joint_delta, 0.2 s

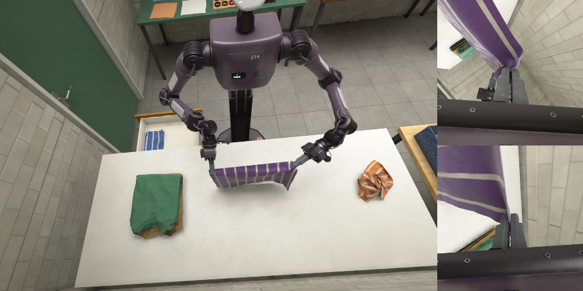R joints -2 39 -18 129 -18 -66 -32, 517 -190 1100, 78 1 -63, 63 0 78, 2. L joints -1 45 0 99 -57 21 166, 506 197 1094, 45 -86 -25, 73 18 66, 2. Torso joints 886. Base. Camera 845 -99 2014, -45 -6 -89, 5 100 -9

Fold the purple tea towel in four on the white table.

R541442518444442496492498 L557483460449511480484499 B500500500
